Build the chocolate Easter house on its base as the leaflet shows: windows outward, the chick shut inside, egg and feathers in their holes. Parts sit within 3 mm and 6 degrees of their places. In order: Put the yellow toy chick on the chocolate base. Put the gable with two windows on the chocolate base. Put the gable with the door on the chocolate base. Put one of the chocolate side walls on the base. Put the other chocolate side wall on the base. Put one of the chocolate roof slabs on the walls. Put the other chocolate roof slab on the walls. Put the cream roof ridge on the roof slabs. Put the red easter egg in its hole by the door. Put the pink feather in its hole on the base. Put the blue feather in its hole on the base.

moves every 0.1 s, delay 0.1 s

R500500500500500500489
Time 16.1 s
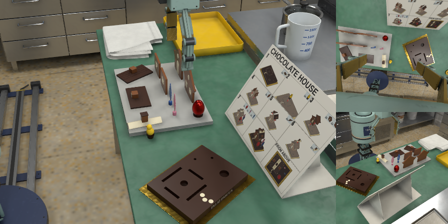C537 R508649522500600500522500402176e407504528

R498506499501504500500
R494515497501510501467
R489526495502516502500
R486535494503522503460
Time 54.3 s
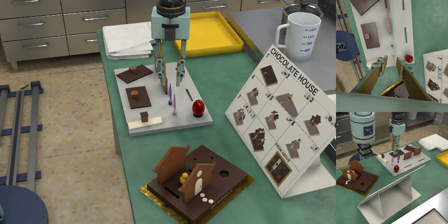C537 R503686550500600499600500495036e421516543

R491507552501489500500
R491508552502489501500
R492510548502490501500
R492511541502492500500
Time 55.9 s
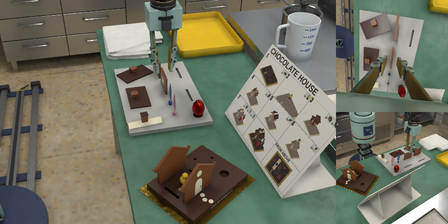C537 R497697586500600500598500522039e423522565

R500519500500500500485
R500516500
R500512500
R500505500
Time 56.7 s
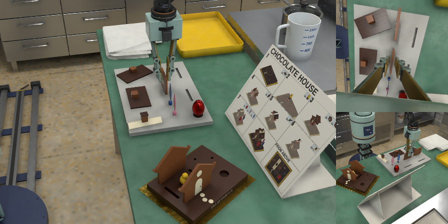C537 R497706586500600500598500522023e428527566

hold
hold
R500500500500500500490
hold
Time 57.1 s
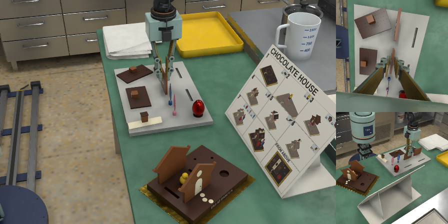C537 R497705586500600500598500522014e428527566

hold
R500500500500500500497
hold
hold
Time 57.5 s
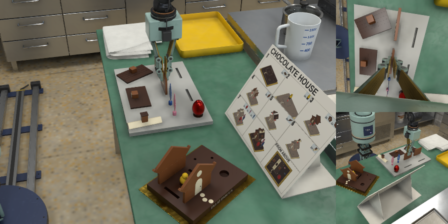C537 R497705586500600500598500522007e428527566

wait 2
R500491500
R500480499
R500468498500499500500
R501461495
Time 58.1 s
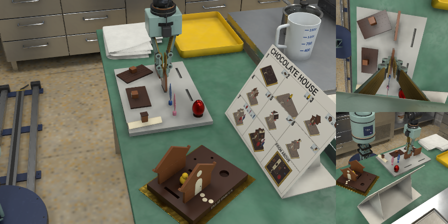C537 R496700586500600500598500522007e426525566

R501456487500499500500
R501454479500498500500
R502458469500496501500
R503464461500495501500
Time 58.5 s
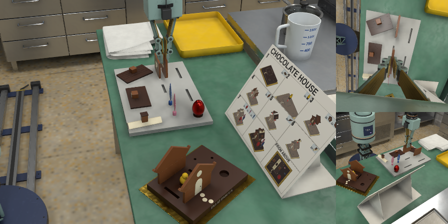C537 R497680579501600500597499525007e416514560

R503472455500495501500
R503479451499495501500
R504486449499494501500
R503490447499494501500
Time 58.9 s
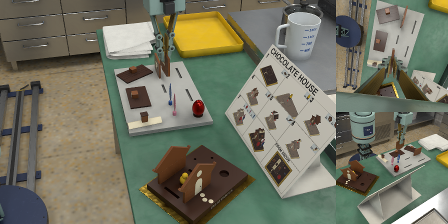C537 R498669559501600501595499533007e409507548

R503493446499494500500
R503496446498494500500
R503497446498494500500
R504498447498494500500
